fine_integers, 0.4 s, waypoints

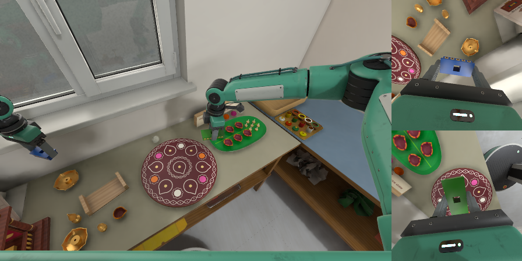R 604 -71 246, -1 2 -100, -99 -16 1, 46. L 475 554 290, 0 0 -100, 25 97 0, 76. Base. Head 0 47. Camera 135 2 767, 68 0 -73, 0 -100 0
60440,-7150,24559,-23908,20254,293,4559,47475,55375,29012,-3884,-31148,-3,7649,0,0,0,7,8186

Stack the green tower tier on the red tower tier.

59725,1532,30073,-20711,23457,348,3561,47465,55404,29006,-3886,-31149,3,6674,11,-16,-3,-10,8186
